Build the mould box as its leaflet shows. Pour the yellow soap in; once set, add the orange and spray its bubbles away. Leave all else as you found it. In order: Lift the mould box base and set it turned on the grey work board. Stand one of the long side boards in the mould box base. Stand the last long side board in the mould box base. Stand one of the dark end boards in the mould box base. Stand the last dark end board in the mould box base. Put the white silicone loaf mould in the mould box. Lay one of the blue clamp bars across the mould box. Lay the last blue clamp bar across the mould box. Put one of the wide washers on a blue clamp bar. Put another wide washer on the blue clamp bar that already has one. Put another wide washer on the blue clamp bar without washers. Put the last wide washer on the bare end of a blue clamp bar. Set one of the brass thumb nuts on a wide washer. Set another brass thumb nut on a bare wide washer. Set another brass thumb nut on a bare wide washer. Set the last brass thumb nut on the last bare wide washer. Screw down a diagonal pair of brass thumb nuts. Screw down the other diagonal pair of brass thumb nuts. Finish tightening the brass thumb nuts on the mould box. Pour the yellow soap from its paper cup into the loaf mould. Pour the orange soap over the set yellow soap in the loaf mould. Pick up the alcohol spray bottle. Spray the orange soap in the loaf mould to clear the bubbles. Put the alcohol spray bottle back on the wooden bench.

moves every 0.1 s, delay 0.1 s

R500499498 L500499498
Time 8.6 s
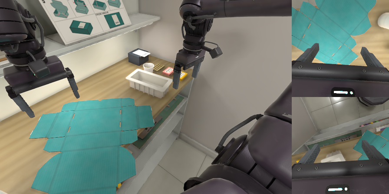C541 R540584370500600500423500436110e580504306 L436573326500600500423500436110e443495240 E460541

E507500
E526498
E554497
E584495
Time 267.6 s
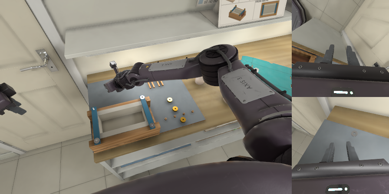C554 R449653384445568548572509569031e552568325 L382619322496599516428486568032e373540239 E484554

R503504527504512494500
R503501514503507496500
R502499504
hold
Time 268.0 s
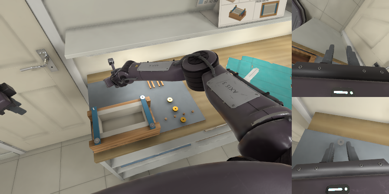C554 R450656395459570559582500557031e540571323 L382619322496599516428486568032e374540239 E484554

hold
R501499499
R500500500
R498504503
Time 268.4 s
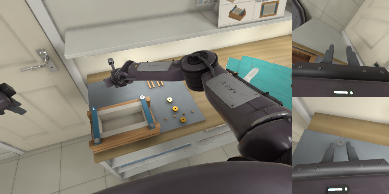C554 R450656395459569559582500557031e540571323 L382618322496599516428486568032e373540239 E484554

R496507507
R495508508
R495507507
R497505506
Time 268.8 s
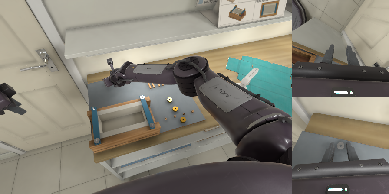C554 R448659398459570559582500557031e534574321 L382619322496599516428486568032e374540239 E484554

R499504503
R500503501
R501503499
hold
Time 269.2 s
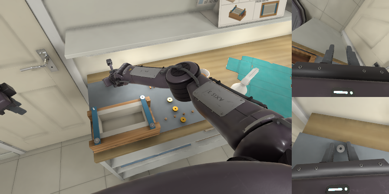C554 R446661400459570559582500557031e529576319 L382619322496599516428486568032e374540239 E484554

hold
R502501498500500500497
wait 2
R503501498
hold
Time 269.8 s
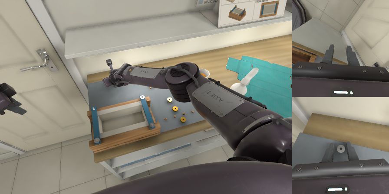C554 R446662401459569559582500557031e529577319 L382619323496599516428486568032e374540239 E484554

R503501498499500500497
hold
R503501498500500499497
hold
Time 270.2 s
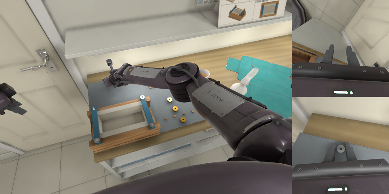C554 R446662401458569559582500557025e529577319 L382619323496599516428486568032e373540239 E484554

R502501498499500500497
hold
R502501498500500500500
R502500498
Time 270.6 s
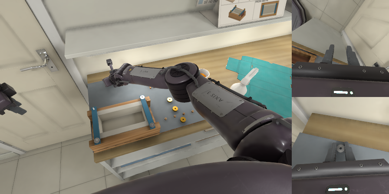C554 R446662401459569559582500557020e529577319 L382619323496599516428486568032e373541239 E484554

R503495498
R503490498
R502485499
R501485498
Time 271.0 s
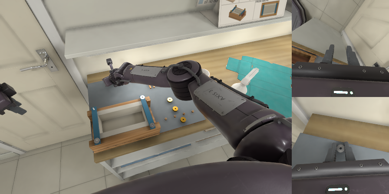C554 R447660400459569559582500557020e531575319 L382619322496599516428486568032e374540239 E484554

R502486498
R502489498
R502493499
hold
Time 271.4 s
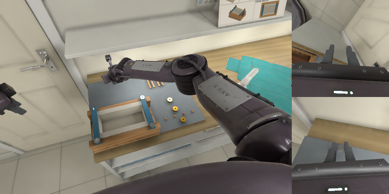C554 R446654400459569559582500557020e533572321 L382618322496599516428486568032e373540239 E484554

hold
hold
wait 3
R502495496503500504500
R502492492507500508500
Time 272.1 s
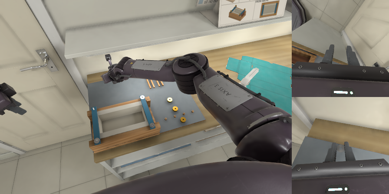C554 R446654400458569559582500557020e533572321 L382619322496599516428486568032e374540239 E484554

R503493483508500509500
R503493472507500508500
R500486462505501506500e519494504
R497478457e515489504
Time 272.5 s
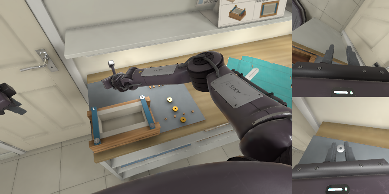C554 R447651391451557566582504557020e544572324 L382618322496599516428486568032e373540239 E484554

R495473456500501501500e510488504
R494471457499501499500
R494470457498501498500
R493471457497501497500
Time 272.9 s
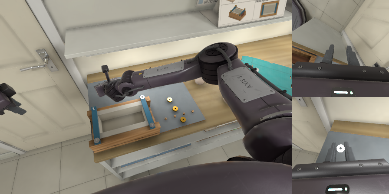C554 R444639372452556567583505556020e551566326 L382618322496599516428486568032e373540239 E484554

R493474455496502495500
R492479453495502494500
R493489455495502494500
R494497459495502494500
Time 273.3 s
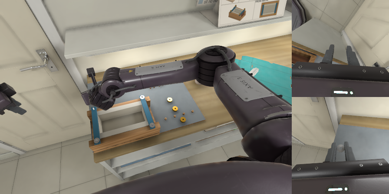C554 R441629352457563564584502554020e548568325 L382618323496599516428486568032e373540239 E484554

R497502469496501495500
R499504480497501497500
R501503490
R501501496499500499500
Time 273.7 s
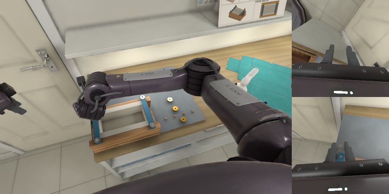C554 R439630340462569562585500552020e540575322 L382618323496599516428486568032e374540239 E484554

hold
hold
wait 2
R502500498
R503501496
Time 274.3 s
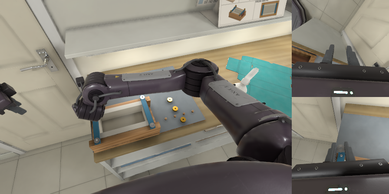C554 R439630340463570561585500552020e539576322 L382618323496599516428486568032e374540239 E484554

R504502495
R504502496
R503502496
R503502496
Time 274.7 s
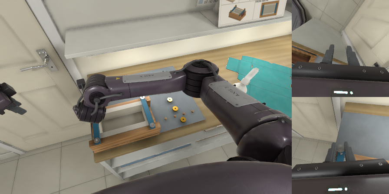C554 R440631339462570561585500553020e540577322 L382618323496599516428486568032e374540239 E484554

R504502495
R504502495
R503503496
R502504497
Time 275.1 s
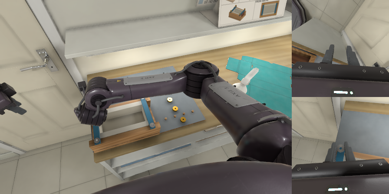C554 R441633337462570561585500552020e540577322 L382618323496599516428486568032e374540239 E484554

R502504498
R501504499
R501504500
R501504499
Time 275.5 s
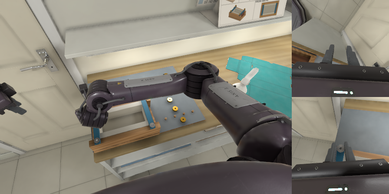C554 R441635337463570561585500552020e540578321 L382618323496599516428486568032e374540239 E484554

R502504499
R502504499
R501502499
R501500499
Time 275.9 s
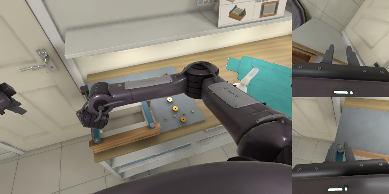C554 R441637337463570561585500552020e541578322 L382618323496599516428486568032e374540239 E484554

hold
hold
R501499499500500500510
hold
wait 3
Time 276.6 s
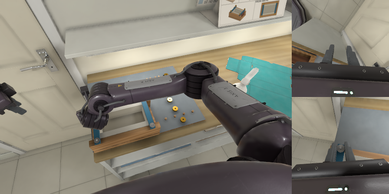C554 R441637337463570561585500552024e540578321 L382618323496599516428486568032e374540239 E484554

hold
R504496496
R507490490
R510485487500500501500
